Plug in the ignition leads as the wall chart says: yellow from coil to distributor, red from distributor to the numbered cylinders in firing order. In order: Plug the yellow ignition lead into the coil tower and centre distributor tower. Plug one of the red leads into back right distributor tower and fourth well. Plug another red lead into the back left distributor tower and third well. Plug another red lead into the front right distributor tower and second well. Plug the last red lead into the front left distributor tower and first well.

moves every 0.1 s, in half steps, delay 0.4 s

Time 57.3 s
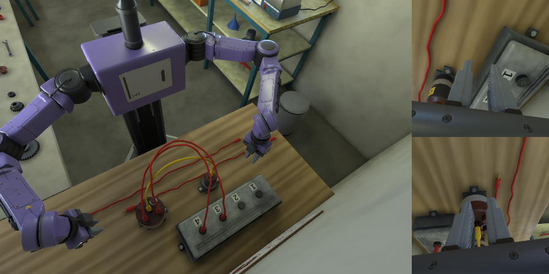C558 R425699286518597519437497578020e355661332 L560709355502599489570491429024e572650444

R463536553472504539500 L474528562527508472500
R468540548473504537500 L474530562527508472500
R476546544473504537500 L471534562527508472500
R482552538474504538500 L468536560527510472500
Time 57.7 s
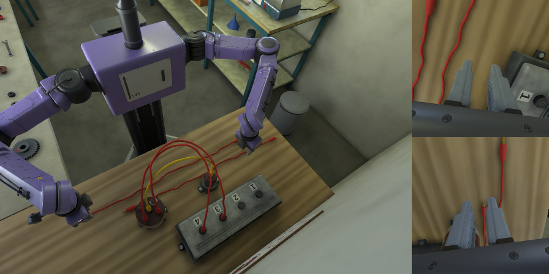C558 R415702295499600504440496580020e346658339 L558712365516599503565491424024e572647443

R488560530473504537500 L467540557527508472500
R491566523473504537500e540538468 L469544554526508473500
R493574515474504535500 L474548547525508475500
R496578507475504534500 L479548541524508477500
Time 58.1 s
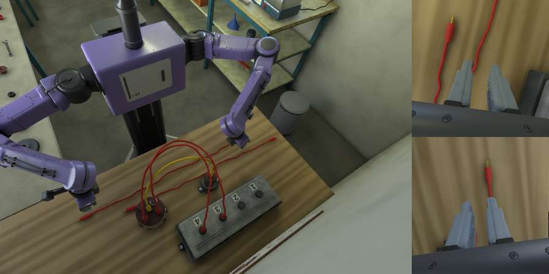C558 R408710305473595485444497583020e344658341 L553718377536591519559494419024e570644438

R496574500478504529500 L487546529519506481500
R496564495482502522500 L495540520515504483500
R496542495490500513500 L498526511
L500512504
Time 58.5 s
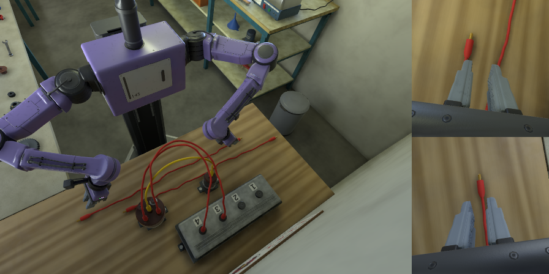C558 R406721309452583471446498584020e350664336 L548726387552580530554497416024e567644429

R498504499499500502500
hold
L500500500
R498502499500500500504 L503502502
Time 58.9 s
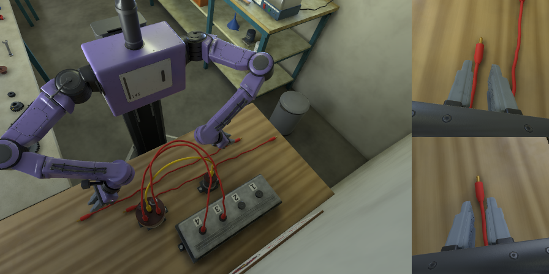C558 R405733309440571464448500585020e358669332 L546733391561571536551500414024e563647420

R486510489 L517510510
R470520480501502498500 L532522520
R458532472 L542532528502500501500
R457538471 L543538529
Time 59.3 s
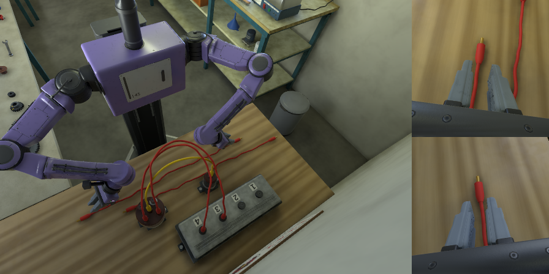C558 R405733309439570463448500586020e358669331 L546733391561571536551500414024e563647420

R465538476500502500500 L538538523
R473536483 L531538519
R481532489 L522532511
R485528493 L515528509
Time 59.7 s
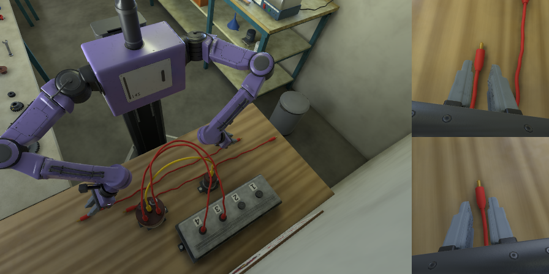C558 R401736306439571464449500586024e355670333 L550736394561571536551500414024e565649423

R491518495
R497508498
hold
L500502500
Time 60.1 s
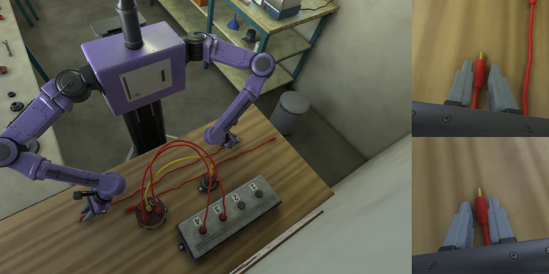C558 R395743302439571465450499586024e353671336 L556743397560571536551501414024e567652427

hold
R498502499500500500476 L500502500500498500476
hold
hold
hold
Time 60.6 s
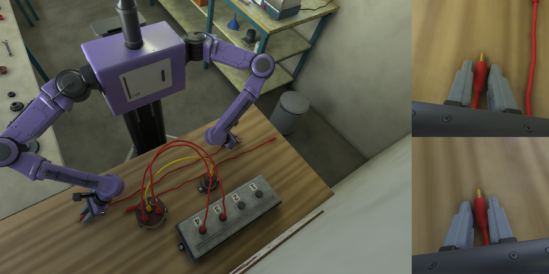C558 R394745302439571464450500586024e353672336 L557745398561571536551501414024e567653427

hold
hold
R500498500 L499498502
R500480500 L499480502
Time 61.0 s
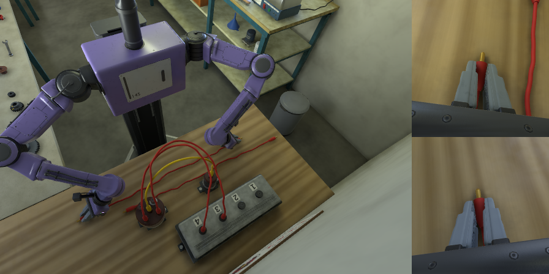C558 R394745302439571464449500586014e353672336 L557745398561571536551500414014e567653427

R502458501 L497458501
R505440503 L495440497
R507440507 L491440495
R506458506 L493458496
R503480502 L497478498
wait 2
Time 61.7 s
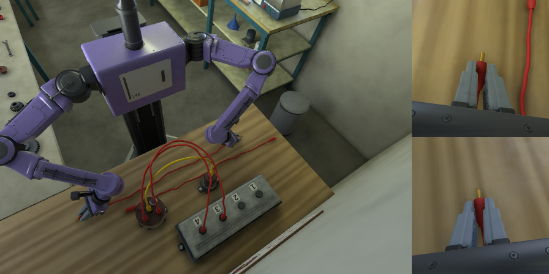C558 R395739302439571464449500586014e352669336 L557739398560571536551500414014e568650429

hold
R503476502504500490500 L501472494494498506500
R505454503507502481500 L507444485484496514500
R510436504512504470500 L515416472478492521500
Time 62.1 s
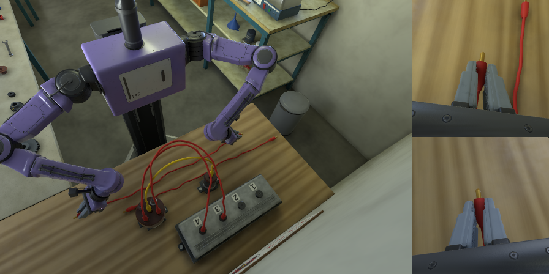C558 R395734303439571464450500586014e351667336 L556734397560571537551501414014e567646429

R513432506514506466500 L521410461473490526500
R517436506516506463500 L531412446471488529500
R521442504517506461500 L535420435470488531500
R524448503517506461500 L539428428470488531500
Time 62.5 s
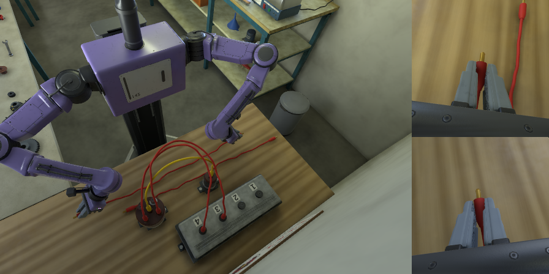C558 R396731302442574466450501586014e349665337 L556730396558574535552499415014e568644433

R525452501517506461500 L539436425468490530500
R527456502517506461500 L538446422468490530500
R529460502518506459500 L536454421468488530500
R532466501518506459500 L533460419468488530500
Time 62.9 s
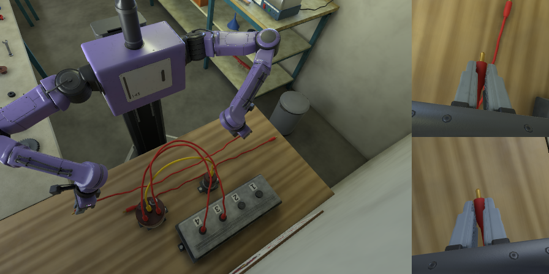C558 R399720304459588475453503588014e342659343 L561714388542588524558495419014e571640447

R533468499518506459500 L528466419467488531500
R533472499517506461500 L526474420467490531500
R535472500515504460500 L520480421467490531500
R538476500515504460500 L517486422468488530500
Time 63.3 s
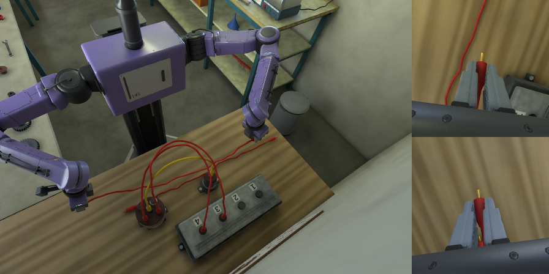C558 R403711304480597485457505590014e338655347 L568704374523597509565491424014e572641451

R540478499516506458500 L512490423468488530500
R542480497518506459500 L506496424467488531500
R543482498518506459500 L500500427467488531500
R546484498517506461500 L493506430467488531500
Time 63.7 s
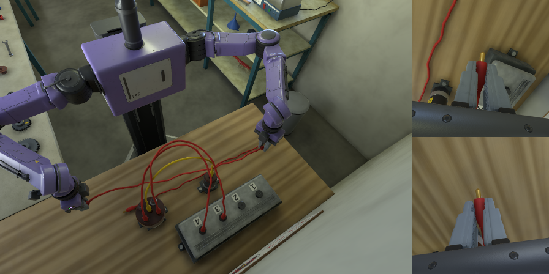C558 R408707304501600495461505592014e336653350 L572699362507600493571490430014e572643449

R548488499517506461500 L486510431468488530500
R552490499515506460500 L476518432468488530500
R557494499516506458500 L468522434467488531500
R562496498516506458500 L455530432467488531500
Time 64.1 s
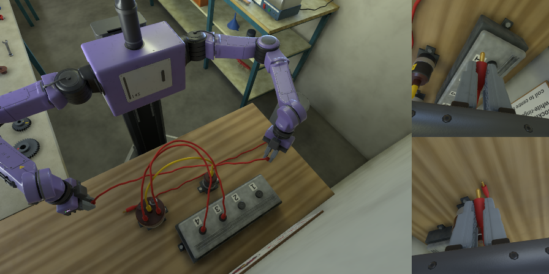C558 R417703303528596505466505594014e335653352 L574697347488595472578492438014e572648446

R568500500517506461500 L444536431470488531500e494560487
R581506502513504468500 L429546428478492521500
R589516508509504477500 L423552427487496513500
R590524510e536522461 L423550430
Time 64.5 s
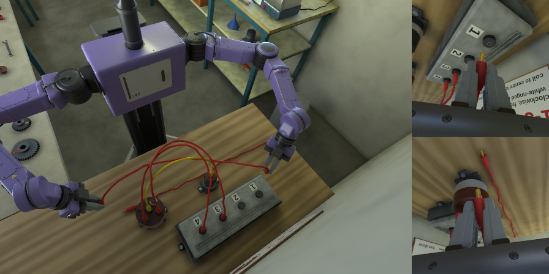C558 R426701303550586513470503595014e335653352 L571700335474584453584495445014e572654444

R580528514e537526462 L435546434
R564526514501500498500e530526469 L451538446
R547522512 L466530460
R526514507 L481518477
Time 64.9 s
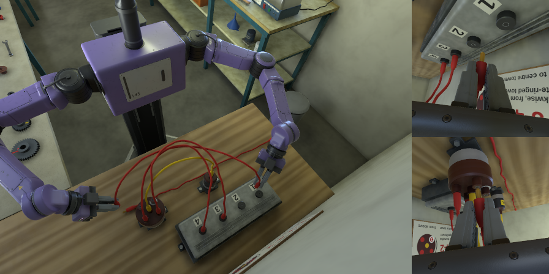C558 R437701303566573518473501596014e338655347 L562705324466572440587499450014e571663439

R511506505
hold
hold
hold
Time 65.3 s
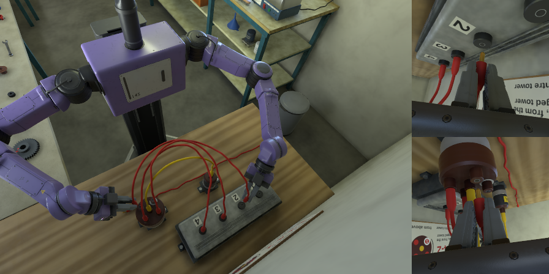C558 R452706305568571519474500597014e344659341 L552713312465571439587500450014e567666429

hold
hold
hold
hold
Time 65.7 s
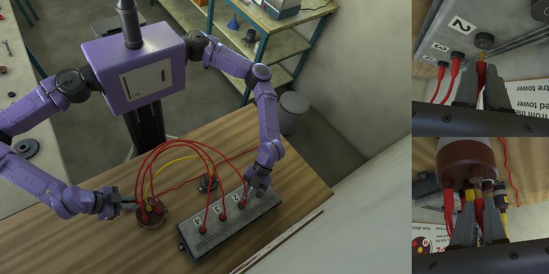C558 R453707306568571519474500597014e345660340 L551714311465571439587500450014e566667428

R500510500 L499506502499498502500
R500518500499500497500 L499514502
R500524500 L499520502
R500522500 L500520500499500502500
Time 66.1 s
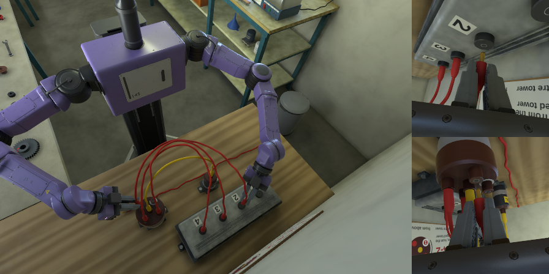C558 R453707306568571519474500597014e345660340 L550714311465571439587500450014e566667428

R500520500 L500518500
R500516500 L500516500
R500510500
hold
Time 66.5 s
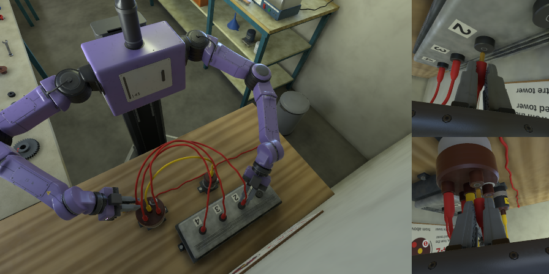C558 R453709306569570518474500597014e345660340 L550716311465571438587500451014e566668428

hold
hold
hold
hold
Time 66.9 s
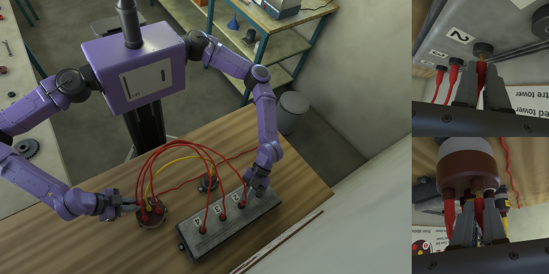C558 R453712306570570518474501597014e345661340 L551718311465570438587500451014e566669428

L500522500505500503500
R501506498 L501536498510500504500
L501548498513500498500
R502506497 L499548497512500488500
L500550500506500487500
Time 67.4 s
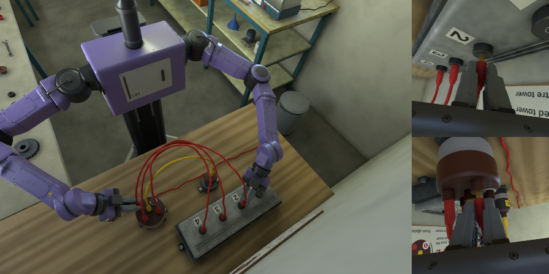C558 R453712306570569518474501597014e345661340 L551718311465570437587500451014e566669428

R503508495 L500550500501500491500
R505520496498500503500 L503548502500500500500
R504534498495500504500 L504540500501500505500
R503540495496500510500 L503524499
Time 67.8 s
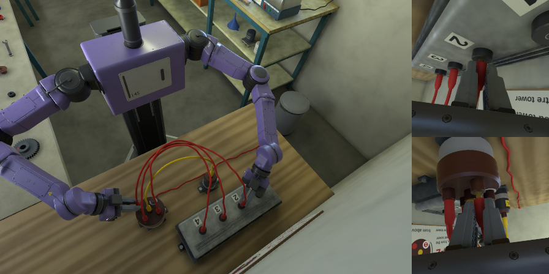C558 R453712306570569517474502597014e345661340 L550720311466572439587500451014e565670426

R503538495503500514500 L501510498509502501500
R501540494509500515500 L500504496
R500536493512500507500
R499530495505500499500 L499502497504500500500
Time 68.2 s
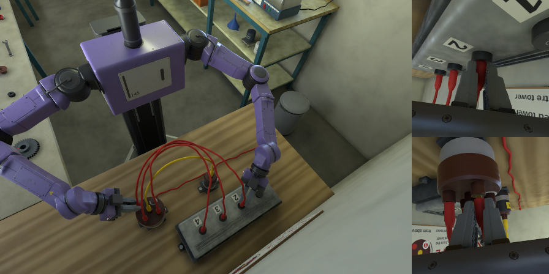C558 R453713306570569516474504597014e345661340 L551721311466568435588498452014e565671428

R498528496499502497500 L501502498
R499518497
R500506500498502503500 L498500499
R500500500 L498496499502500501500
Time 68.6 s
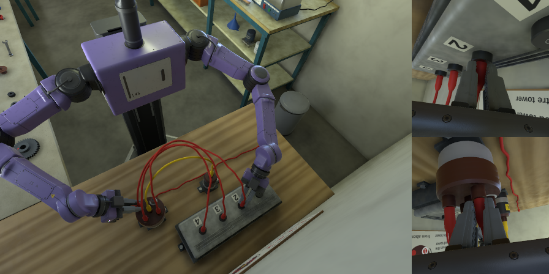C558 R453715306568570520473499596014e346662339 L550721311466570438587499451014e565670427

R500494500 L499494502
L499494502499500502500
hold
R500494500498500499500
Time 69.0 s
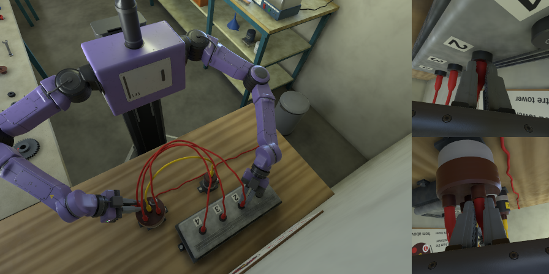C558 R453715306570569519474500597014e345662340 L551721311466571438587500451014e565670428

hold
hold
hold
hold
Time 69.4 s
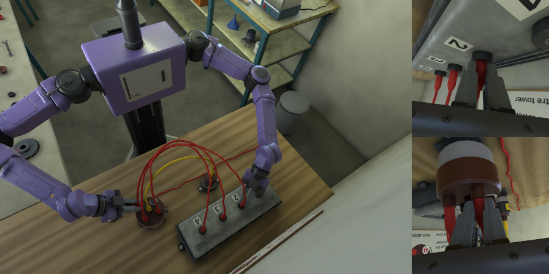C558 R453715306569570519474500596014e345661340 L551721311465571438587500451014e566670428

hold
hold
hold
R500494500499500497510 L499494502499500502510
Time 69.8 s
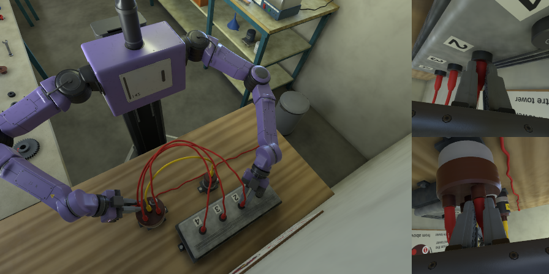C558 R453715306569570519474500596014e345661340 L551721311465571438587500451014e566670428

hold
hold
L501504503500500500500
R496500500 L502502504
R472492492 L514494523
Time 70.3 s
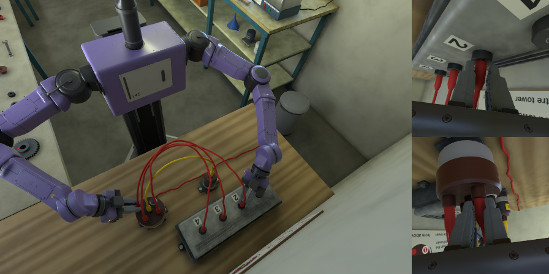C558 R453714306569570519474500596024e345661340 L550720311465570438587500451024e566670428

R440480487 L527484547
R409470484 L543472571
R394466489499500502500 L555464583
R397470503494496506500 L569462587505502496500
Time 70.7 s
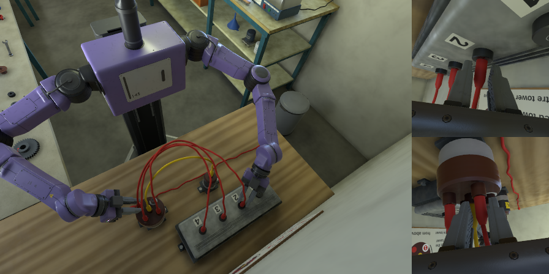C558 R453714306569570519474500596024e345661340 L551720311465570438587500451024e566670428

R412478517490492513500 L577462585511504490500
R440490525481486519500 L576468582518508483500
R464500527477482526500 L572474577524510477500
R482508526472480530500 L566480573528512473500
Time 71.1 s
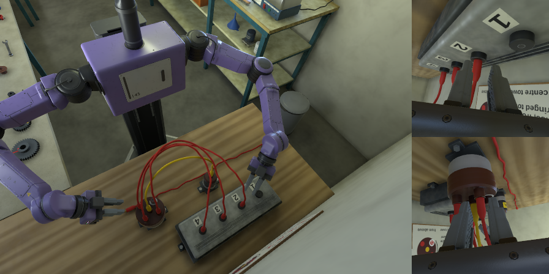C558 R440709303569570518474501597024e339656347 L557716321465570438587500451024e570667438

R491512523471480532500 L559486569530512469500
R496512521470480531500 L554492566530512469500
R501514522471480529500 L547494564530512469500
R504514521471480529500 L541498563530512469500
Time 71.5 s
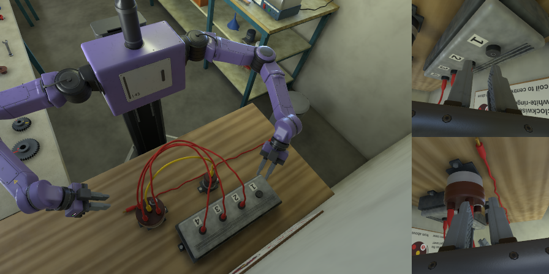C558 R427707307559579515466508594024e333652355 L571710337471579447585496447024e573661448

R506514520472480530500 L537502562530512469500
R509516520471480532500 L532506562530512469500
R513516517472480530500 L531508561530512469500
R516518512471480529500 L526512561529512471500
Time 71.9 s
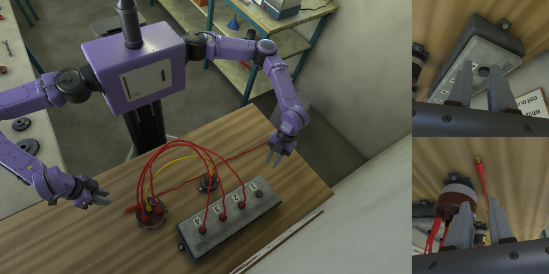C558 R426709311542591505452517586024e333652355 L580708349483591463580491440024e573655451

R520518510471480529500 L522514560529510471500
R522520506470480531500 L519518561529510471500
R525520506470480531500e550540449 L516518559530512469500
R526522504471480529500e554544451 L515522560530512469500
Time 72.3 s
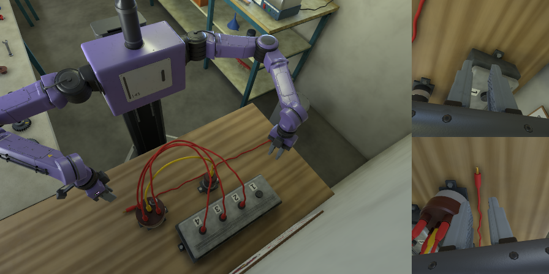C558 R428712314527596495440521577024e336654350 L585709358496598478574488434024e573651453

R526524507471480529500 L511524558530512469500
R525524508471480529500 L508528559529510471500e500500507
R526526511470480531500 L505532557529512471500
R524528510470480531500 L504536559529512471500
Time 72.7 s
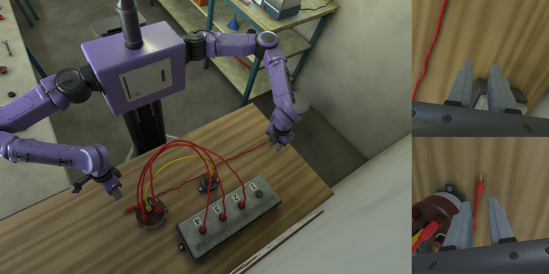C558 R431715315511597480427522565024e343658342 L589712369513599495567488427024e573648454

R525530513471480529500 L502538555529512471500
R519532514471482529500 L500542554529510471500
R516534519471482529500 L499546551527510472500
R512538519472482527500 L500550547526510473500
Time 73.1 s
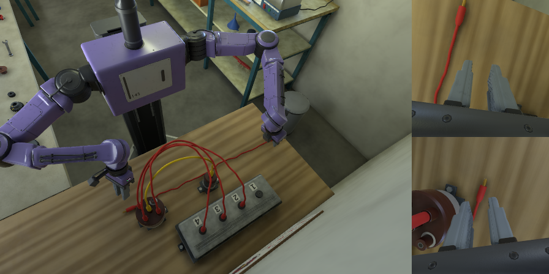C558 R436720317497593463417518552024e353666334 L590716379531594511560490420024e573648455

R508540517474482527500 L501550540525510475500
R504540509478484521500 L503548530522508479500
R502534501482488517500 L504542521518506483500
R500524500489492510500 L503528511511504490500
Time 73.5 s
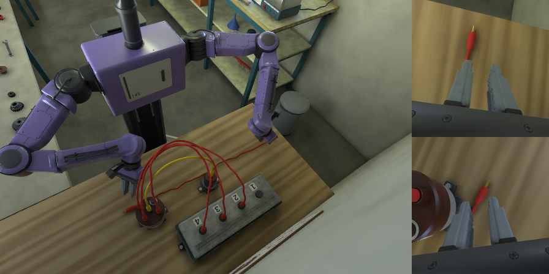C558 R439725319486583446409510539024e367669327 L591724389548584524553494415024e573648454

hold
L500504500
hold
R500500500
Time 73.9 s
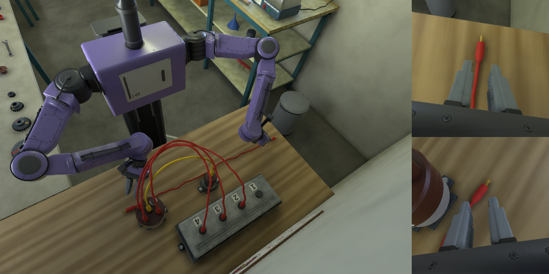C558 R441733321481571433404501529024e378670323 L591733395561572533547500412024e573650448

R500502496502502501519 L502500501
R496508479502506501500 L518508509
R492516463502510501500 L533518518
R489528449500514500500 L545528525501498498500
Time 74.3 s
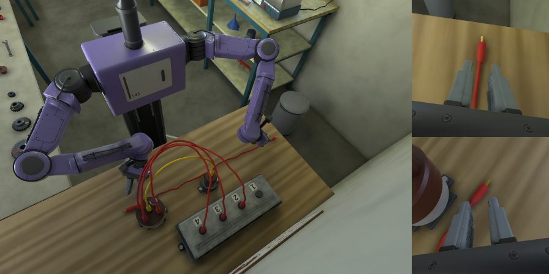C558 R441734322481570432404501528024e380670323 L591734395562571533547500412024e573650447

R488536451500518500500 L548534525
R488540458 L540536522
R491538469 L532536517498498499500
R492534479 L520532513
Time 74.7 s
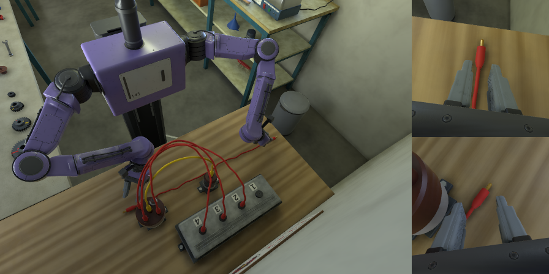C558 R440735317478571433405500531043e379671323 L595736397562571533547500412024e573651448

R494528487500500500500 L514526508
R495518492 L507516504500500500500
hold
hold
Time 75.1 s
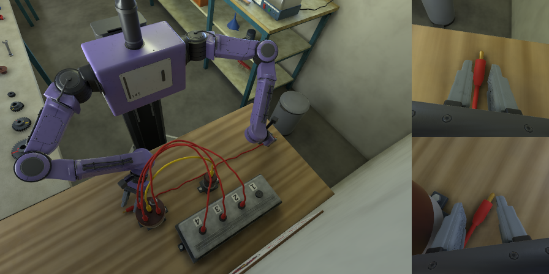C558 R438742310473571435407500538043e377674325 L602742401562571534548500412024e573654450

hold
R499502497500500500460 L501502498500500500476
R499502497500500500460
R500502500502500501469
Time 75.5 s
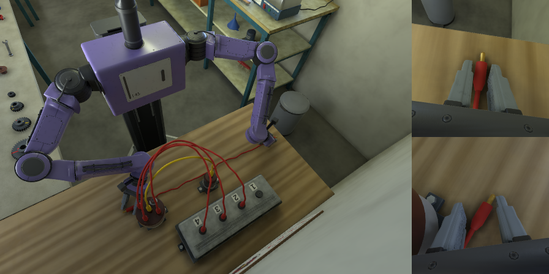C558 R437745309473571435408500538043e377676325 L603745402562571534548500412024e573656450

hold
hold
hold
R498492499 L503490499
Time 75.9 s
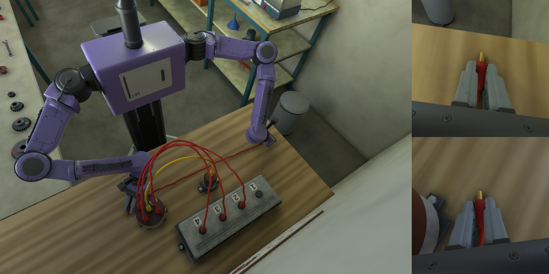C558 R438745309473571434408500538015e376676325 L603745402562571534548500412014e573656450

R500472500 L501470498
R501450503 L498448499
R500438507 L494436499
R499446509 L494444499
R501468505 L497466498
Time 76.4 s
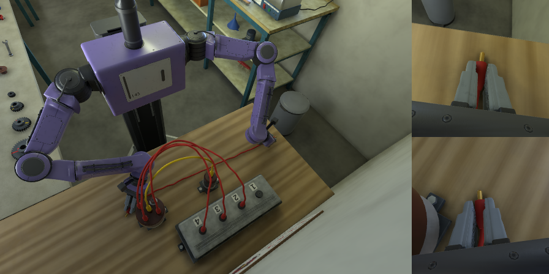C558 R438745309473571435408500538015e377675325 L603745401562571534548500412014e573656450

R502488501
hold
hold
hold
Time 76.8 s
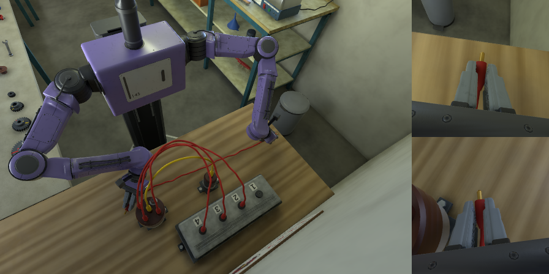C558 R438735310473571435407500538015e376670324 L602735401562571533548499412014e573651453

hold
R499480502502506492500 L495474497494498506500
R500460504508512484500 L492450490488496512500
R499444509513516475500 L485426482480492518500
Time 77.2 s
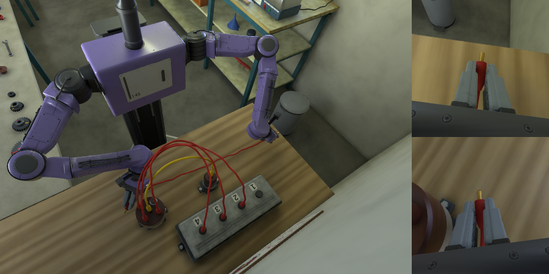C558 R438734310473571435408499538014e376670324 L602734401562571534548500412014e573651453

R496440514515520472500e451492515 L479420473478490521500
R496442514517522468500 L476420459474488524500
R498446515519524469500 L476424450473488525500
R499452513520524468500 L478432444473488525500
